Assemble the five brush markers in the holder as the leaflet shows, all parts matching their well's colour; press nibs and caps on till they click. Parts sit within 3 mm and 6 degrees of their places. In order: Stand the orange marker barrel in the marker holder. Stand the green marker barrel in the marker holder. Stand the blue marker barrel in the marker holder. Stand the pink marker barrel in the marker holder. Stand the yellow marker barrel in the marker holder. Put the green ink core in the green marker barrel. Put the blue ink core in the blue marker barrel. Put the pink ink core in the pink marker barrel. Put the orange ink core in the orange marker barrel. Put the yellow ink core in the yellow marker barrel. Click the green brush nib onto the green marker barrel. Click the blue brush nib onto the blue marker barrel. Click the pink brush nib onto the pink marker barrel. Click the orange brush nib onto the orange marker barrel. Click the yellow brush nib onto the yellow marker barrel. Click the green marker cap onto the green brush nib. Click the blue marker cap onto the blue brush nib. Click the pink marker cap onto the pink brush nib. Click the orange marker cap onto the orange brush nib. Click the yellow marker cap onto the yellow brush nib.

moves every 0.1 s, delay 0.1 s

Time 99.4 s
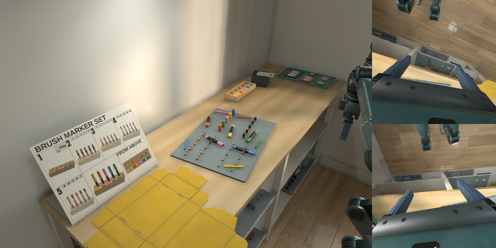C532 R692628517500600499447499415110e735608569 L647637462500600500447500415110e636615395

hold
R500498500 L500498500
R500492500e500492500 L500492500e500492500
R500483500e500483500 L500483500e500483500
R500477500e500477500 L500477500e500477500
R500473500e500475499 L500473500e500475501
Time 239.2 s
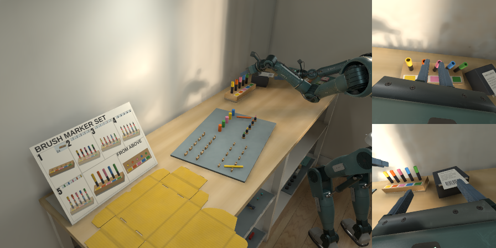C532 R651667681413517546546500589110e763629631 L589656654446559560573498568023e678661593

L492505463488491488500e493482511
L493507464488491487500
L492508463488490487500
L492510464489490486500e486484507
L492510464490490486500e489478510
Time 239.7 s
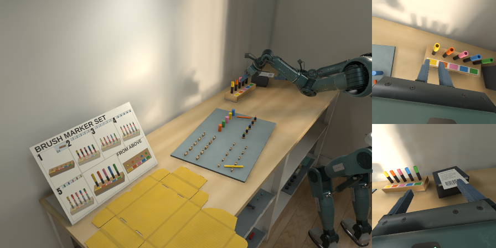C532 R651667681413518546546500589110e763629630 L585659635453581536560499580023e673654597

L493510465490491486500e489474511
L493511464490491485500e487473509
L493512464491491485500e484474506
L494511465492491485500e481474503
L494511465492490485500e479474501
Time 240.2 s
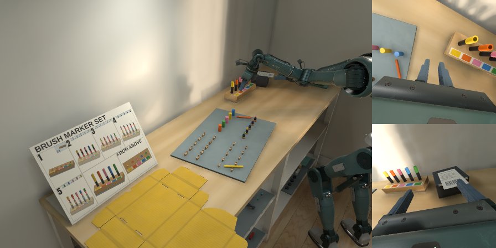C532 R651667681413518546546500589110e763629631 L580665616473595515546499589023e666641602

L494512466492490485500e476476498
L494513466493491484500e473477494
L494513466494491484500e469482489
L494514466495491484500e467484485
L494516468495491484500e466488481
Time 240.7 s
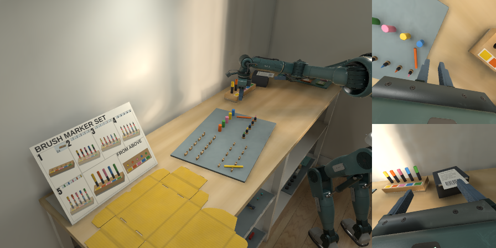C532 R651667681413518546546500589110e763629631 L577672598501600500530500596023e652629600

L494518469496491484500e466494476
L495519472497492486500e468497475
L496517479498494490500e475499479
L498512487498496493500e485500485
L499507494
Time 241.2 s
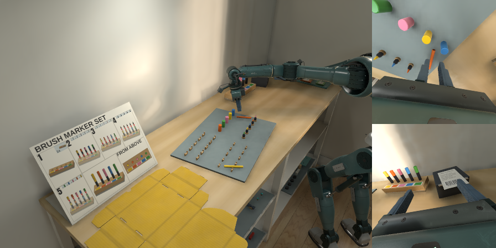C532 R651667681413518546546500589110e763629630 L574681584525597496516500599023e636625588

hold
hold
hold
hold
L500506500
L499513500501501500500
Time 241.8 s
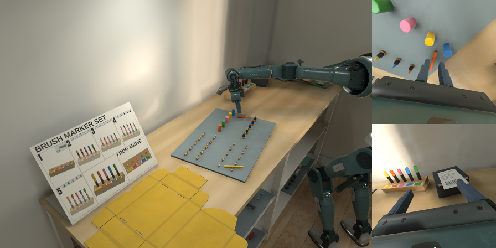C532 R651667681413518546546500589110e763629631 L574683583527596495515501599023e634626586

L499519500
L499521500
L500516501501500501500
L500510501
L500504500
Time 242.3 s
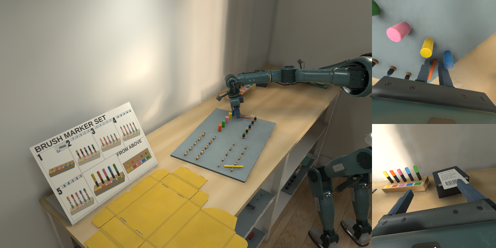C532 R651667681413518546546500589110e763629631 L574691583527596496516499599023e634630585

hold
hold
L500500500500500500477
hold
hold
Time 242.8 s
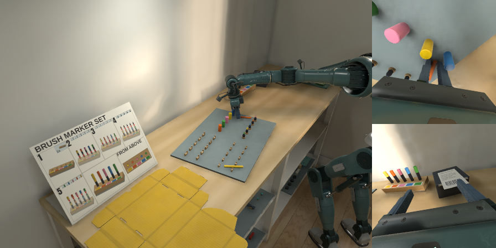C532 R651667681413518546546500589110e763629631 L574692583526596496516499599014e634631585

hold
hold
hold
L500498500
L500495500
L500490500
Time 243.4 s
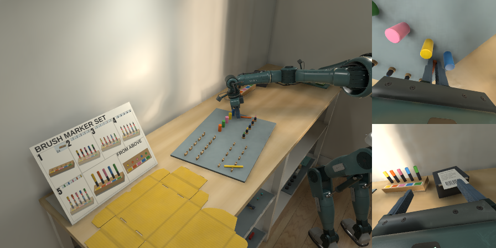C532 R651667681413518546546500589110e763629631 L574692583526596496516499599009e634631585

L500483500
L500479500
L500479500
L500485500
hold
